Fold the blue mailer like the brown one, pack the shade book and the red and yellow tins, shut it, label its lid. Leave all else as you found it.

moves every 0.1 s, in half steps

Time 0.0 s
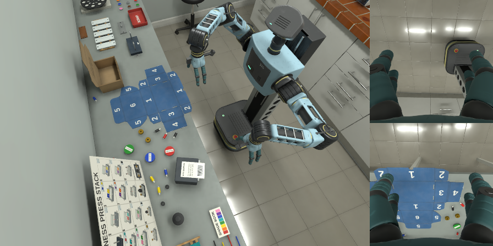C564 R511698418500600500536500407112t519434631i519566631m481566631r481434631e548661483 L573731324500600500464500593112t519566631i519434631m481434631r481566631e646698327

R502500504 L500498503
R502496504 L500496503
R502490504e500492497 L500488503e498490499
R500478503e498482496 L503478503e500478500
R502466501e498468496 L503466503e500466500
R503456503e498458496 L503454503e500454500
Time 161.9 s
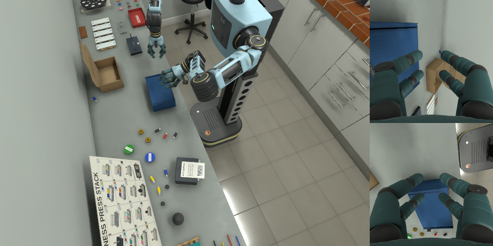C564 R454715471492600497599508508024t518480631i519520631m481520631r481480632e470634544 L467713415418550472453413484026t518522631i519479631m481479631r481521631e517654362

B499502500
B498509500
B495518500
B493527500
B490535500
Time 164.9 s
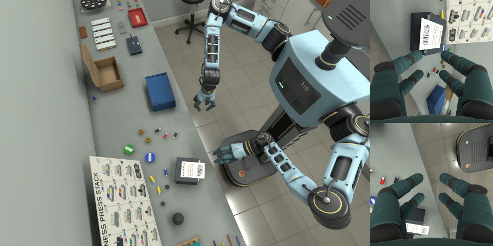C564 R520715377492600497599508507024t518480631i519520631m481520631r481480632e536634450 L534719310419557487444418493026t518522631i519479631m481479631r481521631e599650253

L479594410503548503500e635560442
L455588452502530511500e553566487
L438570489502514518500e488562515
L433554510502504520500e461558527
L453532513500500517500
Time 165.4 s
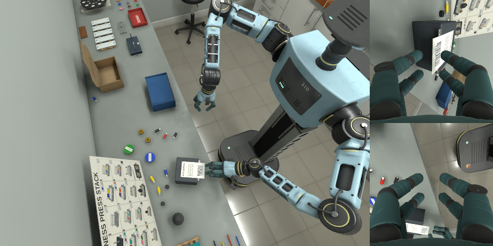C564 R520715377492600497599508507024t518480631i519520631m481520631r481480632e536634450 L525736299414551507449414504026t518522631i519479631m481479631r481521631e612662247

L476516508
hold
hold
hold
hold
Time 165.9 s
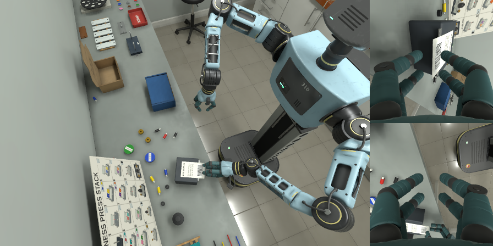C564 R520715377492600497599508508024t518480631i519520631m481520631r481480632e536634450 L522738300412547506453412503026t518522631i519479631m481479631r481521631e609666249

hold
hold
L501498503
hold
hold
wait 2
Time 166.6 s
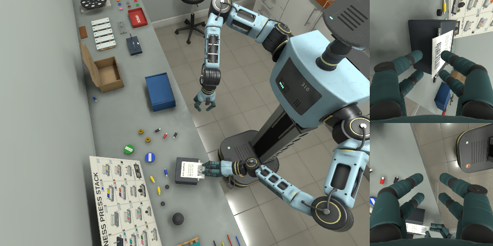C564 R520715377492600497599508508024t518480631i519520631m481520631r481480632e536634450 L522738300412547506453412503026t518522631i519479631m481479631r481521631e609666249

L494498500t500496500i500504500m500505500r500496500
L485498499498502499500
L477498498t500496500i500504500m500505500r500496500
L477498498t500496500i500504500m500505500r500496500
L485498499500502500500t500496500i500504500m500505500r500496500
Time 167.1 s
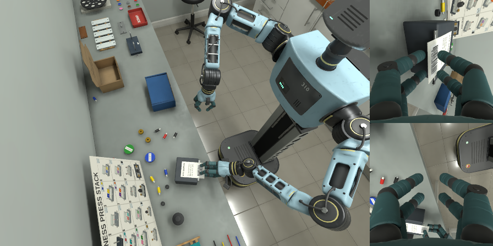C564 R520715377492600497599508508024t518480631i519520631m481520631r481480632e536634450 L518737300412547507453412504016t518516631i519484631m481485631r481516631e607666250

L494500500t500496500i500504500m500505500r500496500
Lt500496500i500504500m500505500r500496500
Lt500496500i500504500m500505500r500496500
Lt500496500i500504500m500505500r500496500
Lt500496500i500504500m500505500r500496500
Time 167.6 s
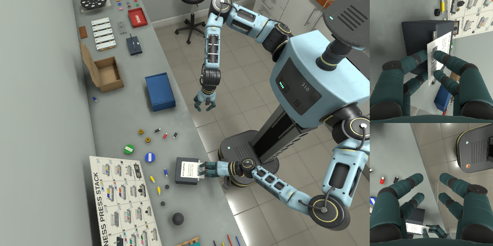C564 R520715377492600497599508508024t518480631i519520631m481520631r481480632e536634450 L518738300412547507453412504005t518511631i519489631m481491631r481511631e607666250

Lt500496500i500504500m500505500r500496500
L502496501t500496500i500504500r500496500
L504490499t500499500i500501500m500502499r500499500
L509482499t500496498i500506497m500508496r500493497
L515476499t500493496i500511494m500513493r500488494
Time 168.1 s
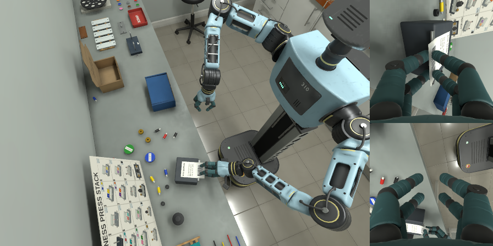C564 R520715377492600497599508507024t518480631i519520631m481520631r481480632e536634450 L518736300412547507453412504000t518507631i519493630m481495631r481508631e607665250

L522470499t500491495i500514493m500516491r500484492
L528462499
L530458500i500512494m500514493
L530450498r500486493
L533442497
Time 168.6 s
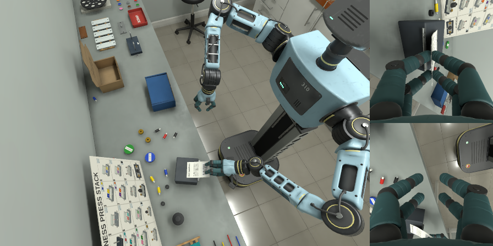C564 R520715377492600497599508508024t518480631i519520631m481520631r481480632e536634450 L523728299412547507453412504000t518506630i519494630m481496630r481507630e613661247

L541424487
L549410488500496500500
L553420529501478496500e501468496
L551446584500458494500
L534476626500438494500
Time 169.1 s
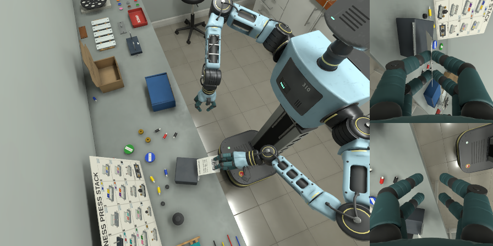C564 R520714377492600497599509508024t518480631i519520631m481520631r481480632e536634450 L533714304413549496451413497000t518506630i519494630m481496630r481508630e617654245

L515494639499432496500
L505498608498446499500
L505496565
L508496526
hold
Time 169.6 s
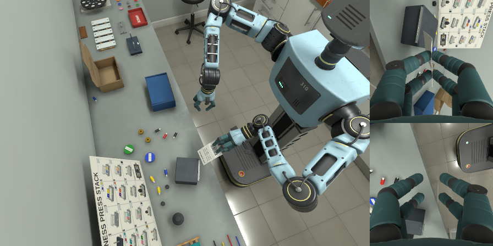C564 R520715377492600497599508507024t518480631i519520631m481520631r481480632e536634450 L534713320418550471453413484000t518506630i519494630m481496630r481508630e589665263

hold
hold
B501497500
B503491499
B507483498
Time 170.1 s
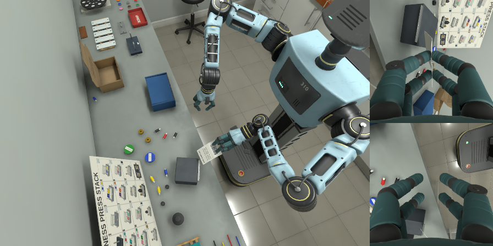C564 R519715378492600497599509507024t518480631i519520631m481520631r481480632e535634451 L533713321418550471453413484000t518506630i519494630m481496630r481508630e588665264

B511473497
B515464496
B518456496
B520450495
Lt500493497i500511495r500485492 B522444494
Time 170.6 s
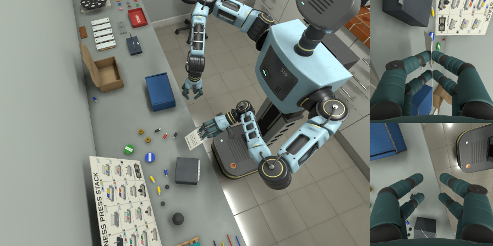C564 R503715398492600497599508506024t518480631i519520631m481520631r481480632e522634468 L516714341418550473452413485000t518506630i519494630m481496630r481508630e572665281

B524440493
B526437493
B527435493
B527435494
B526436494
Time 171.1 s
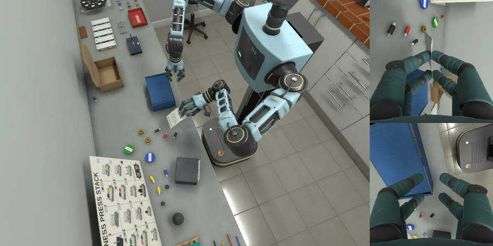C564 R479715429492600497600508503024t518480631i519520631m481520631r481480632e501634498 L491713371417550474452413486000t518506630i519494630m481496630r481507630e547665309

B525439494
B523443494
B521448494
B518454495
B515462496
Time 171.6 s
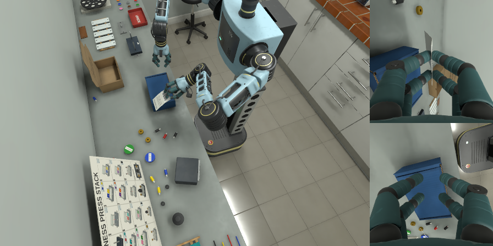C564 R461715455492600497600508501024t518480631i519520631m481520631r481480632e483634525 L471713397417550476452413487000t518506630i519494630m481496630r481507630e525665335

B512471497
L505498495502500501500 B508480498
B504489499
hold
hold
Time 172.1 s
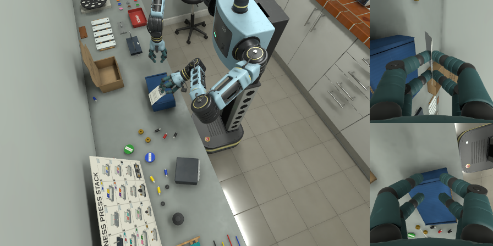C564 R457715462492600497600508501024t518480631i519520631m481520631r481480632e478634533 L467713404417550477452413487000t518506630i519494630m481496630r481507630e518665343

hold
hold
hold
hold
hold
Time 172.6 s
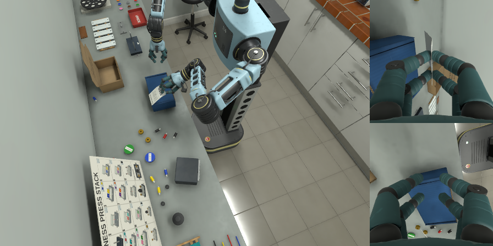C564 R456715462492600497600508501024t518480631i519520631m481520631r481480632e478634533 L467713404417550477452413487000t518506630i519494630m481496630r481507630e518665343

hold
R488504484501492498500t500505500i500495500m500495500r500506500 L500496552
R471510471503486497500 L496496605501500498500
R457516461504480495500t500502500i500497500m500497500r500502500 L493512645
R451518459504478493500t500508497i500488496m500489496r500512495 L493530645501500496500
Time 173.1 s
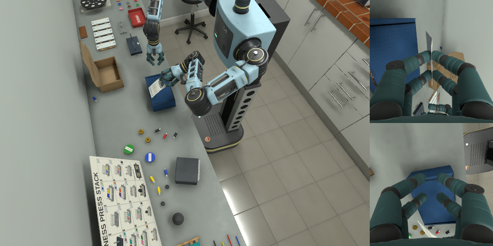C564 R453716458494600498600507507016t518484631i519516631m481516631r481484632e475635528 L466713416417550477451414487000t518506630i519494630m481496630r481507630e511669355

R452518456502478492500t500501500i500498500m500498500r500501500 L497554599
R453516454502476494500 L504570545
R448518454502476494500 L510570507
R447516450501478496500t500499500m500502501e480518430 L516560496
R475512433501484496500r500499500 L517546499
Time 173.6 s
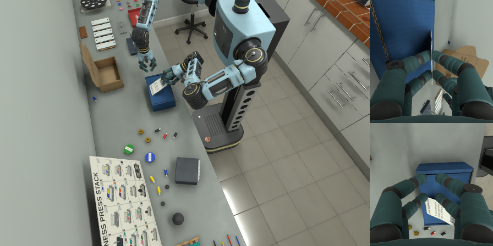C564 R442720449500600500597500523012t518486631i519514631m481514631r481486631e470639516 L466726428417551477450414486000t518506630i519494630m481496630r481507630e509678368

R510506413 L516536502
R537508398 L513522504
R545516392499500502500
R541536399e499524406
R532556414
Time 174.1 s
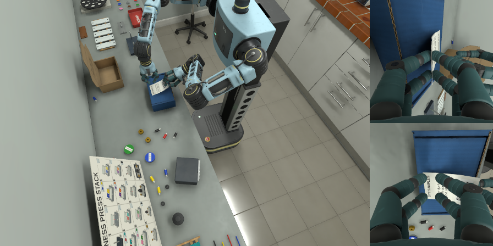C564 R447725428500600501596499527012t518486631i519514631m481514631r481486631e468642498 L468731429417552477450414487000t518506630i519494630m481496630r481507630e510680369

R520564443
R511560474
R503550497
R503540505
R503528505
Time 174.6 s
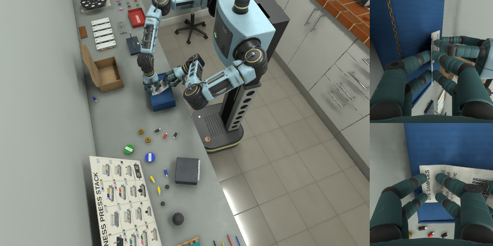C564 R448736423500600500596500527012t518486631i519514631m481514631r481486631e469649490 L468731429417552477450414487000t518506630i519494630m481496630r481507630e510680368

R502514501 L502500501
hold
hold
Rt500499501i500501500
hold
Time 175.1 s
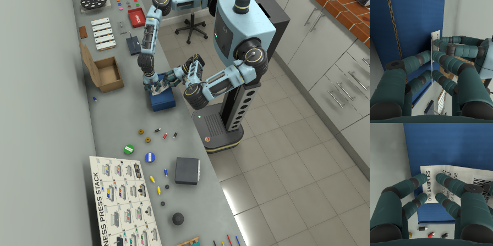C564 R448736423500600500596500527012t518486631i519514631m481514631r481486631e469649490 L468731429417552477450414487000t518506630i519494630m481496630r481507630e510680369

Lt500496499i500505498m500507497r500492496
Lt500499500i500499500m500499500r500499500
Rt500498501 Lt500502500i500498500m500498500r500502500
Lt500504500i500496500m500496500r500504500
Rr500499500 Lt500505500i500497500m500496500r500505500
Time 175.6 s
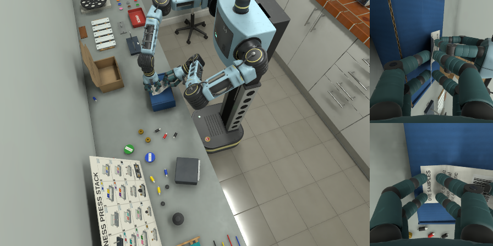C564 R448736423500600500596500527012t518486631i519515631m481515631r481486631e469649490 L468731429417552477450414487000t518508630i519492630m481493631r481509630e510680369

Lt500503500i500497500r500503500
Rt500497501 Li500499500
Lm500498500
hold
Rt500497502i500501501 Lm500499499
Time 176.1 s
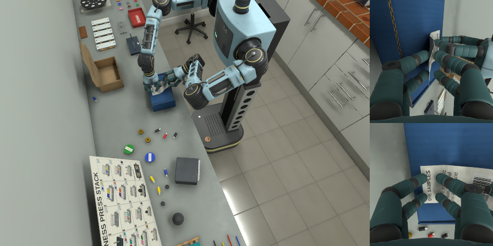C564 R448736423500600500596500527012t519486631i519514631m481514631r481485631e469649490 L468731429417552477450414487005t518511630i519489630m481489631r481512630e510680369

hold
hold
Rt500496502 Lm500501500
Lm500501500
L508500500501500498500
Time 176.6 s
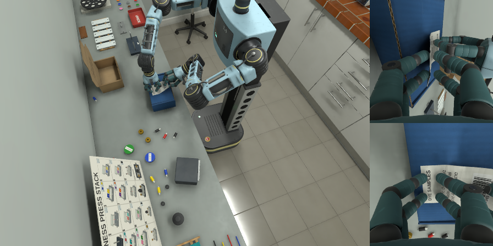C564 R448736423499600500596501527012t519486631i519514631m481515631r481485631e469649490 L468731429417552477450414487005t518511630i519489630m481489631r481512630e510680369

L522500504502500494500m500501500
L533498509503500490500
Rt500495501 L542496514506500487500m500503499
Rt500494502 L547494517507500483500m500504498
Ri500499500 L548490515508502479500m500504498
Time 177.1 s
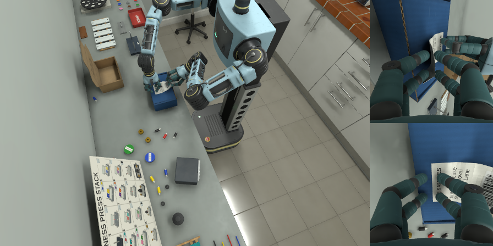C564 R448736423500600500596500527013t519487631i519516632m481515631r481485631e469649490 L473731430421557478445418484005t518511630i519489630m481488632r481512630e511682369

Ri500498500r500500501 L538490513505502481500m500504498
L523494506
Rt500495501i500499500
hold
Rt500494502
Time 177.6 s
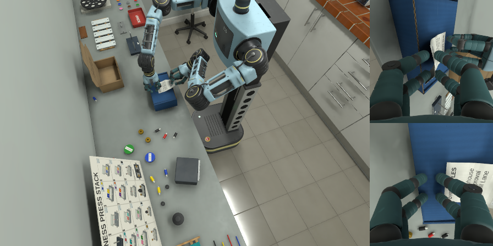C564 R448736423499600500596501527012t519486631i519514631m481515631r481486631e469649490 L478730432426564480438423483005t518511630i519489630m481492630r481512630e511682368

hold
Rt500494502r500499501
Lm500499500
L501500498
hold
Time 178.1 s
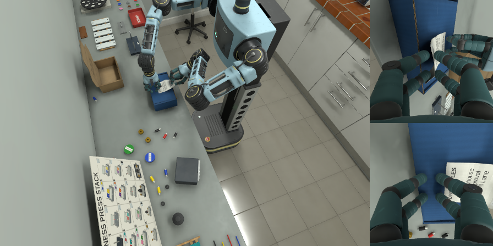C564 R448736423499600500596501527012t519486631i519514631m481515631r481486631e469649490 L478730431426564480438423483005t518511630i519489630m481491630r481512630e511682368

Rt500493502r500498501 Lm500499501
hold
Lm500499501
hold
hold
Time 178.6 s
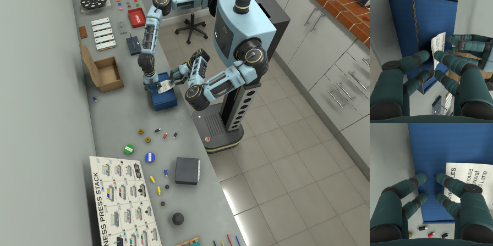C564 R448736423499600500596501527012t519486631i519514631m481515631r481486631e469649490 L478730431426564480438423483005t518511630i519489630m481490631r481512630e511682368

R498484501499496502500 Lt500497501i500502501m500499501r500497501
R494458498498492506500 Lm500499500
R483436495498492508500 L500500500t500496501i500503501r500496501
R477428492t500503499r500501500e501464498 Lt500495500i500504500r500495500
R483448495t500505499 Li500505500r500494500
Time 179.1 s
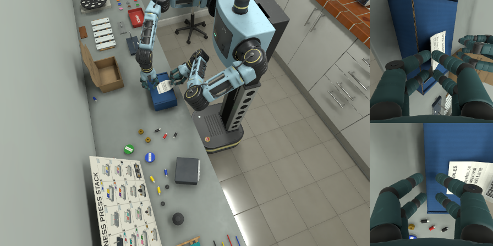C564 R445727422496600499595504530017t519481632i519514631m481515631r481485632e469645491 L478730431426564480438423483000t518507632i519492631m481489631r481508632e511682368

Rt500505499 L504496501499498504500t500497498i500504498m500505498r500496498
R497490497t500503499 L500482506495496517500t500495497i500509496m500511496r500492496
L495464511491492531500t500493496i500511494m500512495r500491495
L481454507491492533500m500508497r500493496
L468458495493494525500
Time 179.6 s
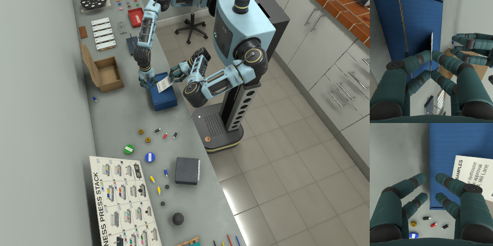C564 R444725422496600499595504530013t519485631i519514631m481515631r481486632e469643491 L476724432419552474450415484000t518506630i519494630m481492630r481505630e510681372

L454474485496498515500t500494497i500509495
L450490480
L461498485
hold
hold
